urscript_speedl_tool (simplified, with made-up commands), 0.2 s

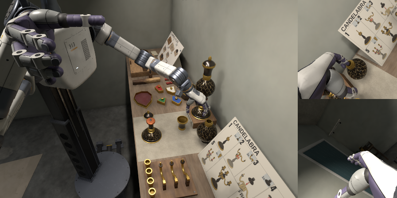R -104 82 260, 96 -2 -29, -29 0 -96, 96, tips 15 -12 123, 21 106 124, 4 106 125, -13 107 122, -28 104 102. L 215 666 723, 0 100 0, -96 0 28, 66, tips 15 -6 125, 23 -87 126, 6 -87 125, -10 -40 66, -21 -39 59. Base. Camera 884, -3 62 79, 100 5 0

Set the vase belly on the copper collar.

right: speedl(in_tool([0.000, 0.000, 0.000, 0.00, 0.00, 0.00]), a=5)
right: rq_move(0)
right: set_thumb([0.000, 0.000, 0.000])
right: set_index([0.000, 0.000, 0.000])
right: set_middle([0.000, 0.000, 0.000])
right: set_ring([0.000, 0.000, 0.000])
right: set_little([0.000, 0.000, 0.000])
left: speedl(in_tool([-0.025, -0.202, 0.020, -0.02, 0.00, -0.01]), a=5)
left: rq_move(79)
left: set_thumb([0.000, 0.000, 0.000])
left: set_index([0.000, 0.000, 0.000])
left: set_middle([0.000, 0.000, 0.000])
left: set_ring([0.000, 0.000, 0.000])
left: set_little([0.000, 0.000, 0.000])
set_base([0.000, 0.000, 0.00])
